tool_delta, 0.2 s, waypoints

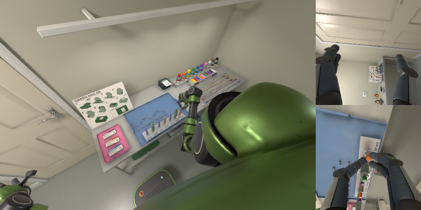R 213 749 569, 3 100 -1, 75 -3 -66, 4, tips 0 -12 146, 12 11 147, -12 8 146. L -642 510 24, -92 0 39, 0 100 0, 126, tips 0 75 145, 12 -74 147, -12 -74 147. Base. Head -33 52. Camera 899, 0 78 62, 100 0 0

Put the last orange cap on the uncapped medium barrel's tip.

R500500506500500500497t500501499i500496499m500500500 L500500500500500500500 B500500500
